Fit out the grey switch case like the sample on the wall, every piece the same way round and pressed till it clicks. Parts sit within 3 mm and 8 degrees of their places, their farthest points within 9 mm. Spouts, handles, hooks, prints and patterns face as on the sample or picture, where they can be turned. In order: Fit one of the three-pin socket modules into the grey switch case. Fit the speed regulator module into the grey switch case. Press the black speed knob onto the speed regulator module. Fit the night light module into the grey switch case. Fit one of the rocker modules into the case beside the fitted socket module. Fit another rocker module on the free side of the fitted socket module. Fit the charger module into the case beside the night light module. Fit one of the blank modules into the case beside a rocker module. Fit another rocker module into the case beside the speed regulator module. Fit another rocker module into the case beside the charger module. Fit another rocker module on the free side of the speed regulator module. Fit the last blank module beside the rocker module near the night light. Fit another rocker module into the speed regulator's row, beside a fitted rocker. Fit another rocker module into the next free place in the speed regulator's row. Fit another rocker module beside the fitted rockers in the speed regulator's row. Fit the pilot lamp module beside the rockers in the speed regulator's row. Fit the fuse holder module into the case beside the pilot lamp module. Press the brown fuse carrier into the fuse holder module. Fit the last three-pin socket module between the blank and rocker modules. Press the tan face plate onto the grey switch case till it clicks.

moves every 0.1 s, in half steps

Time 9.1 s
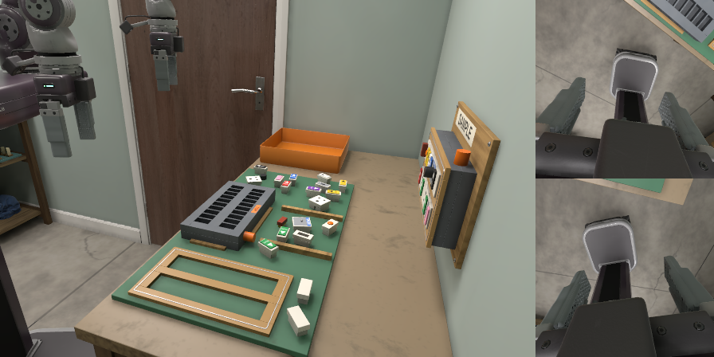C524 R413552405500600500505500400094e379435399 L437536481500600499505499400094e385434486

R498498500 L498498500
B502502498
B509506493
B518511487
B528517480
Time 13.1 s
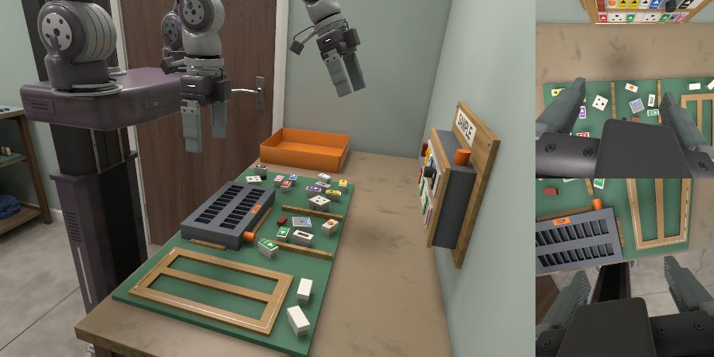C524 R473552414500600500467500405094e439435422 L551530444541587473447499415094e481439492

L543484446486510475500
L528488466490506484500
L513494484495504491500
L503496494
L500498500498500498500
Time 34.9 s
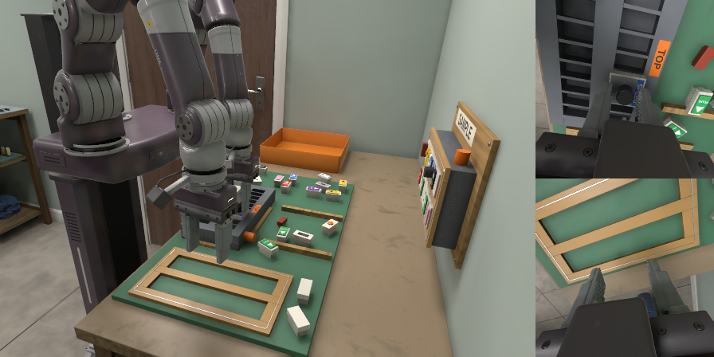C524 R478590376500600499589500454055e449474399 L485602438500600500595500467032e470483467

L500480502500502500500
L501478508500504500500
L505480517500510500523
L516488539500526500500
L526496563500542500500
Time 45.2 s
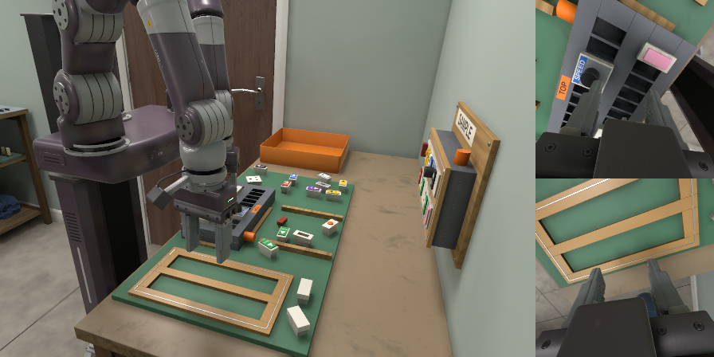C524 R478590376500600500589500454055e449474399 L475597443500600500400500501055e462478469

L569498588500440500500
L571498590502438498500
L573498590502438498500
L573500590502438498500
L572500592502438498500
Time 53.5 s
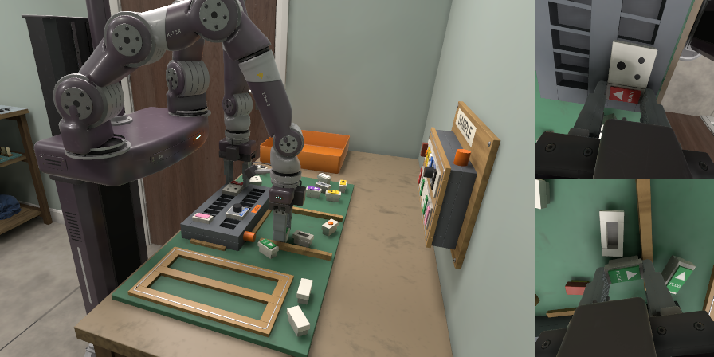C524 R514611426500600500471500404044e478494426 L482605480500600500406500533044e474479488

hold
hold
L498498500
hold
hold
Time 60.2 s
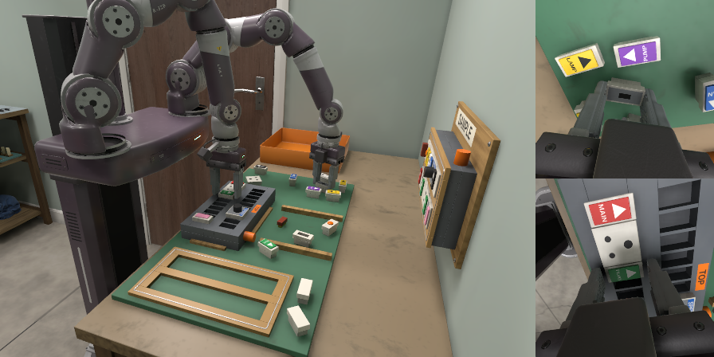C524 R477604463500600500594500467055e458481453 L549610495500600500424500565044e508498504

R501468494500502500500 L496456497
R504460485500508500500 L492424497
R516466466500516500500 L480416487500498500500
R527484444500528500500 L462434472502496500500
R538496427500538500500 L442460456502492502500
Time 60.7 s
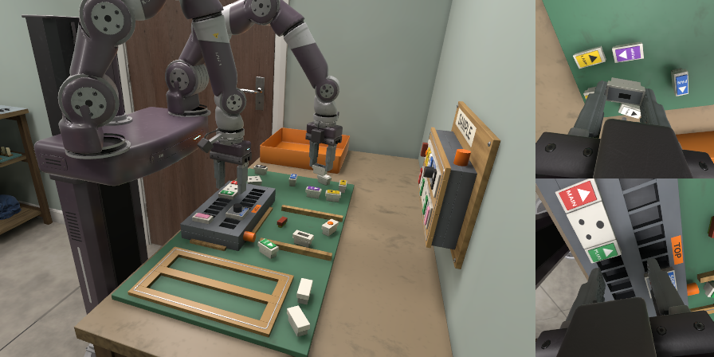C524 R482597454500600500588500453055e456476446 L543594491501600500422500563044e499486503

R546500416500544500500 L426482444500490502500
R547500410498546500500 L413494438500488500500
R547500410498546500500 L407498435500488500500
R547498410498546498500 L405498434498488502500
R547500410498548498500 L405500434498488502500
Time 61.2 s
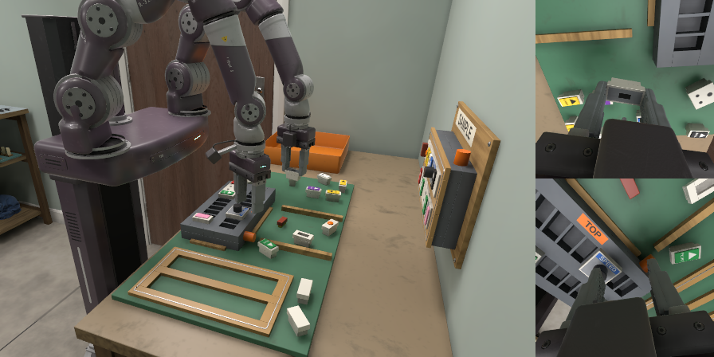C524 R493597433500600501564501423055e462478431 L523593476501600501417501555044e487479494

R549500411498548500500 L407500435500488502500
R549500411498546500500 L407500435500488502500
R549500411498546500500 L407498433498488502500
R549500411496546499500 L405500434498488502500
R549500411496548499500 L405500434498488502500
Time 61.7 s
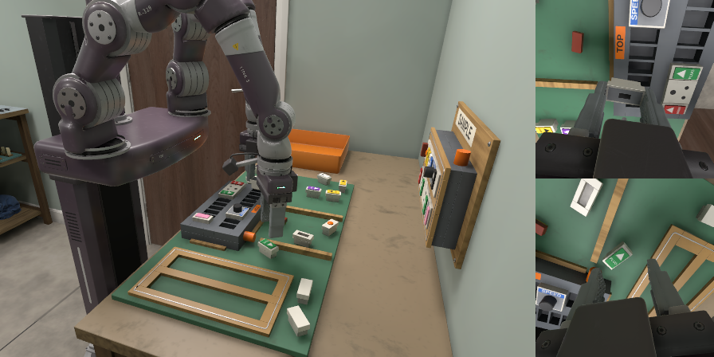C524 R508597407499600500522501402055e468483416 L496593457501600501410501545044e473476484

R549500411498548498500 L405500434500488502500
R549502411498546498500 L407500435500488502500
R549504411498546500500 L409500435498488502500
R545510418498542500500 L414502442498490502500
R539520433498536500500 L427504450498492502500
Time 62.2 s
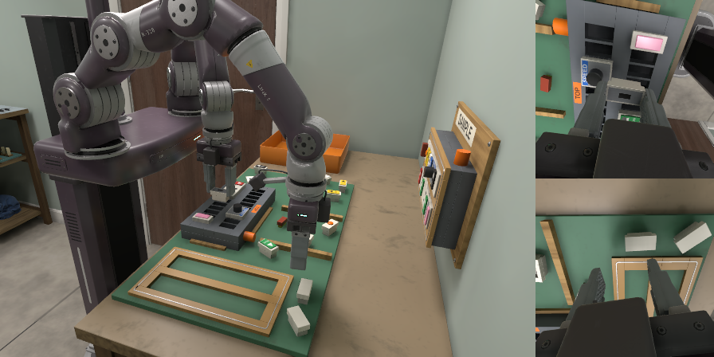C524 R519598385500600501484501401055e473493403 L474593442501600501407501536044e460476475

R528522452498526500500 L447506463498494502500
R516514474498516498500 L469504481
R506508491498508498500 L485502494500498502500
hold
hold
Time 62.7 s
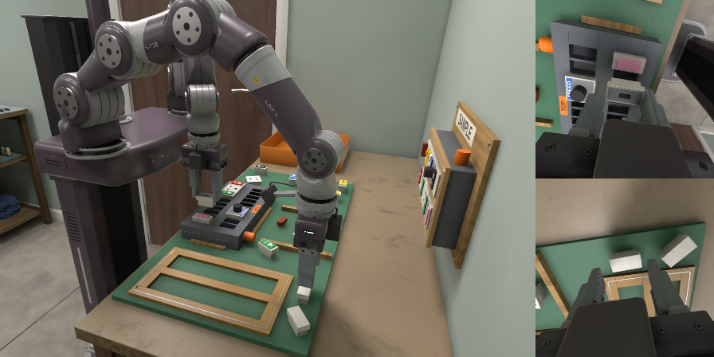C524 R524601378500600500471500404055e475499399 L466594436500600500406500533044e456478471

R500498502
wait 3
R499496504 L499500506
hold
R499498504
L500498502
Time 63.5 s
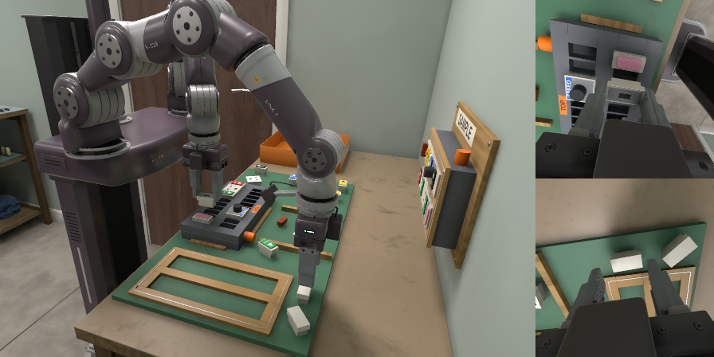C524 R524601378500600500471500404055e475499399 L467594437500600500406500533044e456478471

hold
hold
R500500502 L498504502
R500504502 L498512500
R500510500 L498518500
R500518498 L498522502
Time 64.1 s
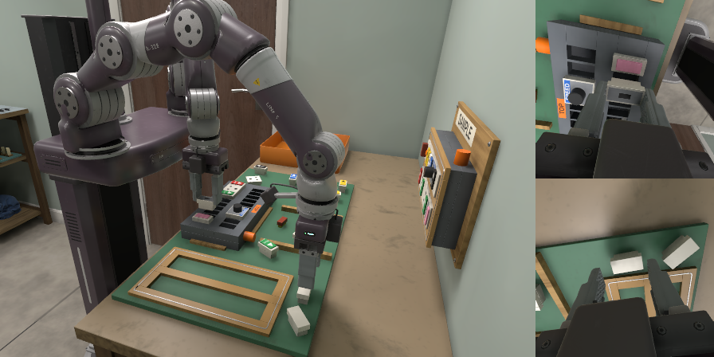C524 R524603378500600500471500404055e476500399 L467597436500600501406500533044e457480470

R500522500498498500500 L498524502
R498524502 L500522502
R498524502 L499522504
R498522502 L499522504498498500500
R500514502 L498524502
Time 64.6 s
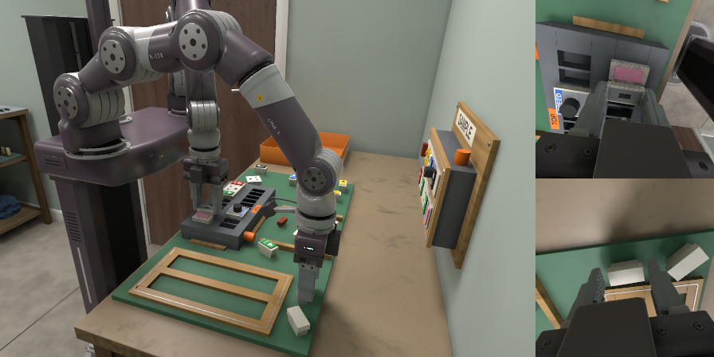C524 R524610378500600500472500404055e478505398 L467603436500600500405500533044e458484466

R500506502500500500460 L500524502500500500500
R500502502500500500460 L500522502
R500500502500500500460 L500524502
R500500500500500500490 L500520502
R500500500500500500490
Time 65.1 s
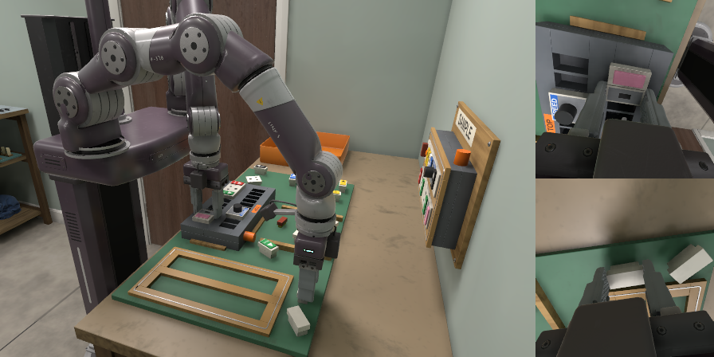C524 R524610378500600500472500404044e478506398 L467605436500600500405500533044e458486465

R500500500500500500490 L499506504
L499498504
L499496504
hold
R498500502
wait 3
L500498502
hold
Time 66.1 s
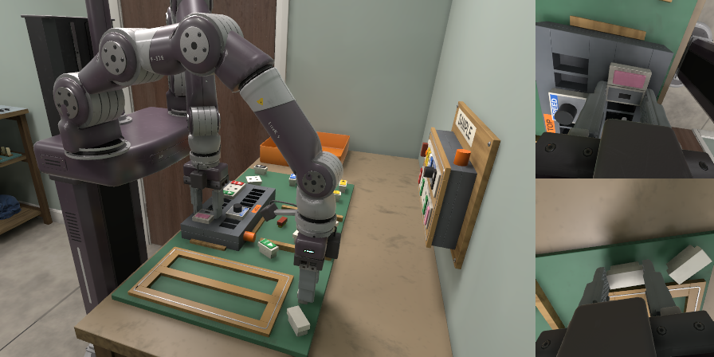C524 R524610378500600500472500404044e478506398 L467605436500600500405500533044e458485465

hold
hold
L500498502500500500511
hold
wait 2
R498496502 L498494502
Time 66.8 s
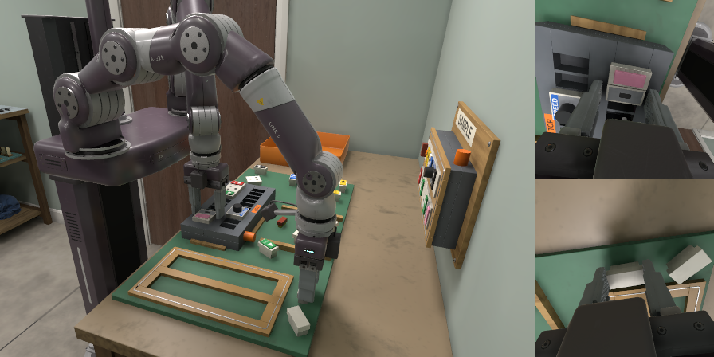C524 R524610378500600500472500404044e478506398 L467605436500600500405500533055e458485465

R498484502 L498482502
R499462504 L499468504
R497430508500502500500 L501462506500498500500
R489414519500510500500 L508466515500492500500
R478428539500522500500 L521480532500480500500
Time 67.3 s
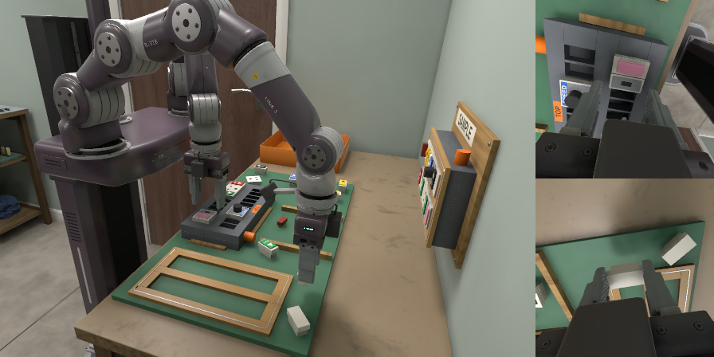C524 R523598379501600500469500405044e474496401 L467598437500600500405500530055e458480470

R464452559500534500500 L539492551500466500500
R451476581502546502500 L555498572500452500500
R442492596502554502500 L565498585500444498500
R437498603500558500500 L570500594502440498500
R435498603500558500500 L572500594502438498500
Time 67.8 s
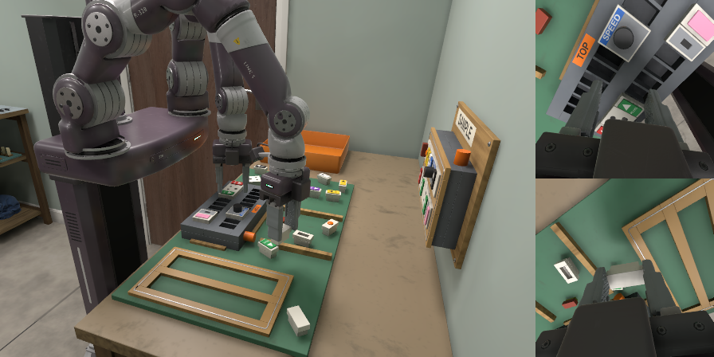C524 R512592397501600499436500423044e466482413 L481597454500600499400500493055e467477480

R435498603502558500500 L572498594500438498500
R435498603502558500500 L572498594500438498500
R435498603502560502500 L572500594502438498500
R435498603502560502500 L572500594502436498500
R435498603502560500500 L572498594502436498500
